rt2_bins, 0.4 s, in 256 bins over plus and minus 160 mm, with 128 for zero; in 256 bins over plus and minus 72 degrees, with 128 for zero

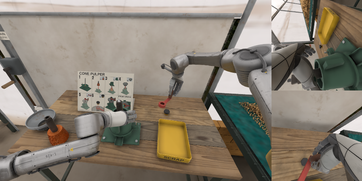R 758 -351 1041, -23 27 -93, 60 -71 -36, 19, tips 16 32 134, 26 67 136, 7 68 135, -11 63 132. L 592 1 1039, 76 -3 -64, 4 100 0, 104, tips 7 22 127, 25 -125 128, 7 -125 128, -12 -126 125. Base. Head -9 36. Camera 144 -14 1537, 80 -12 -58, -15 -99 0

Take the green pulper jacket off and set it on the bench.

0 128 128 128 128 128 128 244 129 128 128 128 128 128 128 128 128 128 128 128 153 126 108 128 128 128 1 128 128 128 128 128 128 128 128 128 128 128 128 128 128 128 128 128
